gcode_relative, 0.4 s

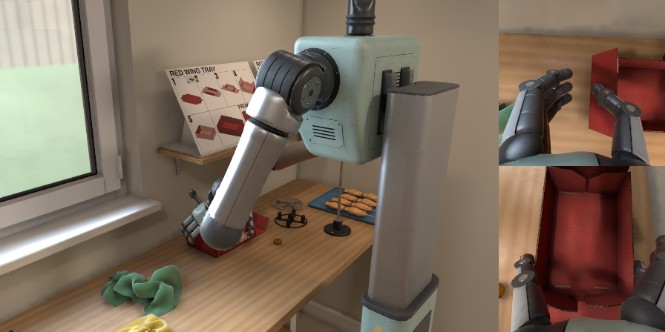R 566 -97 46, -2 61 -79, 99 13 8, 126, tips 0 -85 140, 23 103 128, 0 103 128, -23 88 138. L 564 85 87, 60 3 -80, 2 -100 -1, 29, tips 0 24 145, 23 -23 147, 0 -22 147, -23 -23 146. Base. Camera -466 955 757, 64 -71 -31, -74 -67 0

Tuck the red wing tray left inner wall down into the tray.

T2 G91 G1 X2.2 Y-33.1 Z-17.8 A0.0 B0.0 C0.0 S29.3
T2 M100 (thumb) 0.0 1.0 0.3
